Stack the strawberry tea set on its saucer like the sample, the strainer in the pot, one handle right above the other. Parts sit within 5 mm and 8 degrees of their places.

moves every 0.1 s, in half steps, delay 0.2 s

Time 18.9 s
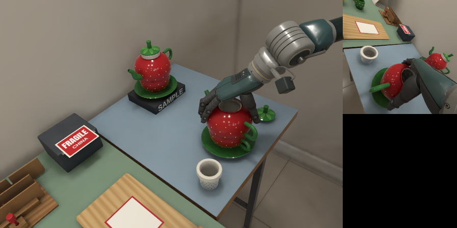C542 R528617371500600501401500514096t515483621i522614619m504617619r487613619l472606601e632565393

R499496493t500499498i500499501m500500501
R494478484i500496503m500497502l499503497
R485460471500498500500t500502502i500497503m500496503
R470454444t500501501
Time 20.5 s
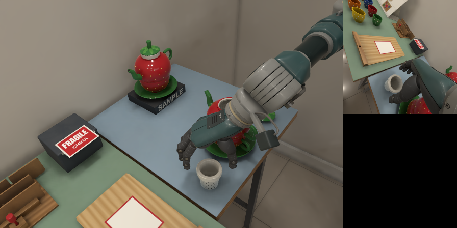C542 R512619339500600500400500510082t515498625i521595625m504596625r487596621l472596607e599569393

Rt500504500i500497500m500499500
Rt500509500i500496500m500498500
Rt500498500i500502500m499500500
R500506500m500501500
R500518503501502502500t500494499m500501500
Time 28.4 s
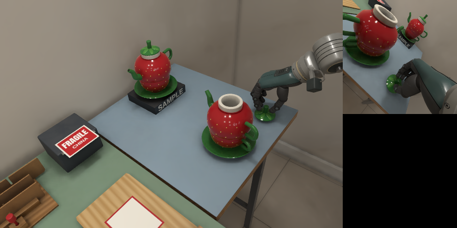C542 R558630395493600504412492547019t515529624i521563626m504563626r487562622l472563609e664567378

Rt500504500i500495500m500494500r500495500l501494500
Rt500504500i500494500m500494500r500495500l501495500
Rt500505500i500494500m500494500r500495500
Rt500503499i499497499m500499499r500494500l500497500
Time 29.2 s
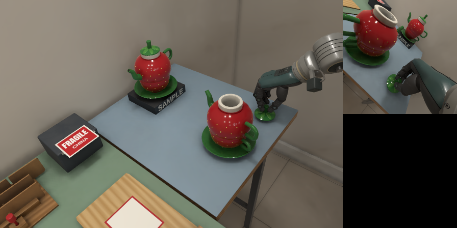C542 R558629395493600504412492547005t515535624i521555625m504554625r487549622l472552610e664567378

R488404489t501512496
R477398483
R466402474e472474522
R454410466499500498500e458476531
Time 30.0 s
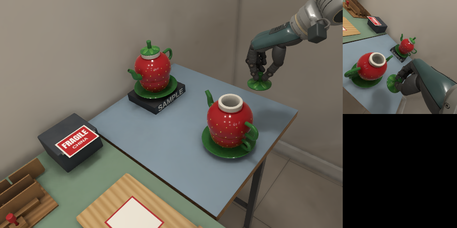C542 R547595387494600504412493547003t515536624i521555626m504554625r487549622l472551610e656559384

R422482441
R439500452
R460512466e451500511
R481512482e480500504
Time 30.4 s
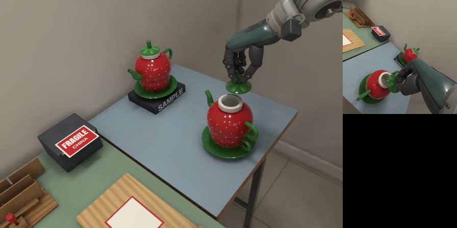C542 R531589375495600503412494547003t515536624i521555626m504554625r487549622l472551610e635556392

R493504492
hold
hold
R502512496505500503500
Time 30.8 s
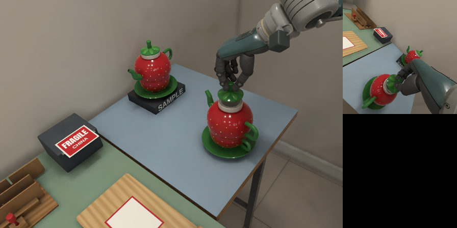C542 R528591372495600503412494547003t515536624i521555626m504554625r487549622l472551610e627556394

R505524493510500505500
R505526493
R502518496t501509497i500493497m501497498
R500512497t500503499i500498499m500499499
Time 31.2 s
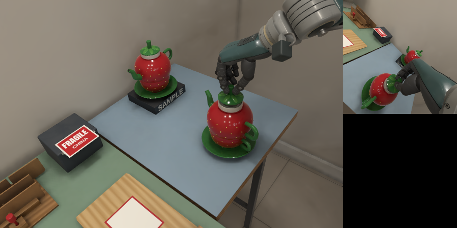C542 R528594372492599507412490547003t515536624i521555626m504554625r487549622l472551610e628557394

R500506497t500499500i500501500m500501500r500501500l500501500
Rt500499500i499501500m500501500r500502500l500502500
Rt500498500i500502500m500502500r500503500l500503500
Rt500498500i500502500m500502500r500503500l500503500
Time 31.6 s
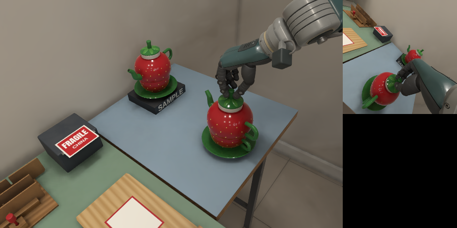C542 R528596372492599507412490546006t515535624i521557626m504555625r487549622l472551609e629559394

Rt500495500i500507500m500508500r500507500l500505500
Rt500494500i500507500m500508500r501508499l500511500
Rt500497500r500511500l501508500
R500496497l500509500
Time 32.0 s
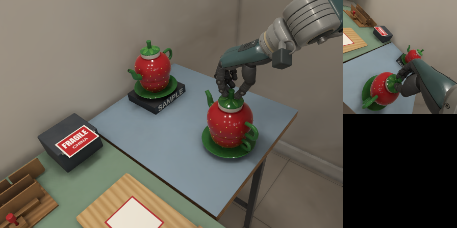C542 R528597372492599507412490546015t515531624i521561626m504561625r487555621l472556609e629559394

R502478499t500495501i500506500m500506500r500510501l500508500
R507456499t500489501i500511500m500511500r500513500l501511500
R518436503t500485500i500515500m500515500r500514500l500515500
R534426508t500485500i500514500m500515500r500512500l500516500
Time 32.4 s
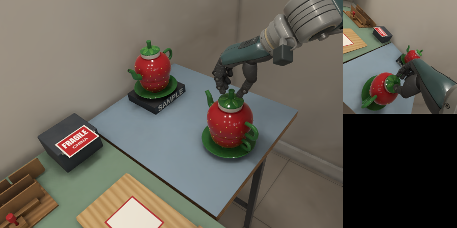C542 R529594373492599507412490546027t515526624i521568626m504568625r488568622l473568610e629558393

R551428516r500510500
R561440518r500506500l500505499
R560458517
R546474513
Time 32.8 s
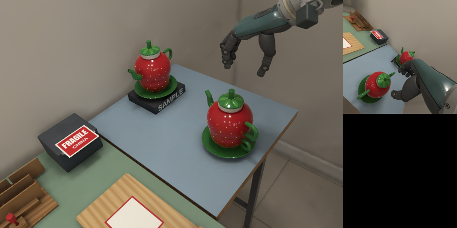C542 R537580375492599507412490546059t515510625i521584626m504584625r487583622l473586610e636552392

R524488506
hold
hold
hold
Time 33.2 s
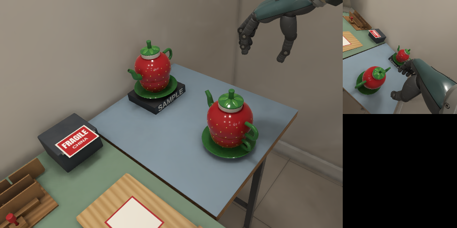C542 R545575378492599507412490546060t515509625i521584626m504585625r487585622l473587609e647551388

R500500497
hold
R500502497
hold
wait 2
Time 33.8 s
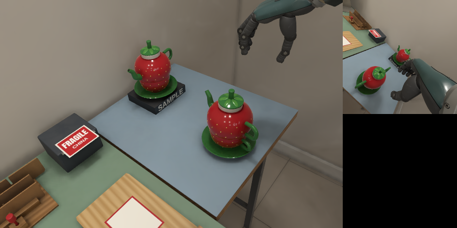C542 R545575378493599507412490546060t515509625i521584626m504585625r487585622l473587609e647552388

hold
hold
hold
hold
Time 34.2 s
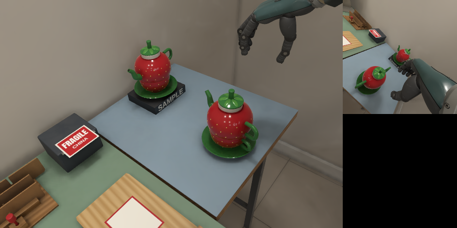C542 R545575378493599507412490546060t515509625i521584626m504585625r487585622l473587609e647552388

hold
hold
hold
hold
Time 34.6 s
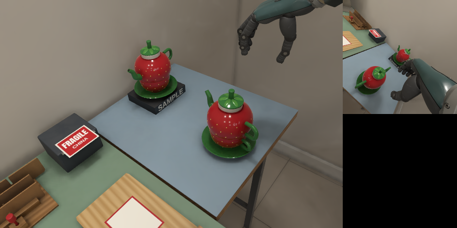C542 R545575378493599507412490546060t515509625i521584626m504585625r487585622l473587609e647552388

done
